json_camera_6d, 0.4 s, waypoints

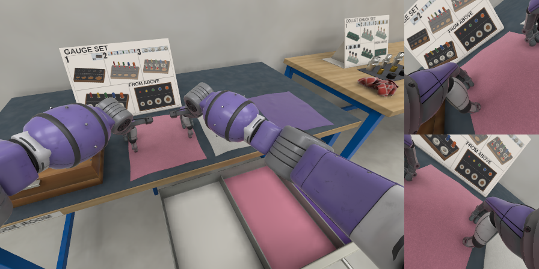R -57 -17 719, 0 75 66, -35 -62 70, 45, tips 15 17 124, 21 76 125, 4 77 125, -12 77 122. L -245 31 664, 0 75 66, 36 62 -70, 45, tips 15 -16 124, 21 -76 125, 4 -76 125, -12 -78 122. Base. Head -20 41. Camera 1296, 0 -75 -66
{"right": {"position": [-0.057, -0.017, 0.719], "rotation": [-0.936, 0.235, -0.262, -0.352, -0.619, 0.702], "gripper": 0.045, "thumb": [0.015, 0.017, 0.124], "index": [0.021, 0.076, 0.125], "middle": [0.004, 0.077, 0.125], "ring": [-0.012, 0.077, 0.122]}, "left": {"position": [-0.245, 0.031, 0.664], "rotation": [0.935, -0.232, 0.269, 0.355, 0.620, -0.699], "gripper": 0.045, "thumb": [0.015, -0.016, 0.124], "index": [0.021, -0.076, 0.125], "middle": [0.004, -0.076, 0.125], "ring": [-0.012, -0.078, 0.122]}, "base": [0.000, 0.000, 0.000], "head": [-0.351, 0.720]}

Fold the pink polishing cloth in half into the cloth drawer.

{"right": {"position": [-0.056, -0.014, 0.723], "rotation": [-0.936, 0.235, -0.262, -0.352, -0.615, 0.706], "gripper": 0.029, "thumb": [0.015, 0.022, 0.124], "index": [0.021, 0.072, 0.125], "middle": [0.004, 0.072, 0.125], "ring": [-0.012, 0.072, 0.122]}, "left": {"position": [-0.245, 0.035, 0.667], "rotation": [0.935, -0.232, 0.269, 0.356, 0.617, -0.702], "gripper": 0.030, "thumb": [0.015, -0.022, 0.124], "index": [0.021, -0.073, 0.125], "middle": [0.004, -0.072, 0.125], "ring": [-0.012, -0.073, 0.122]}, "base": [0.000, 0.000, 0.000], "head": [-0.351, 0.720]}
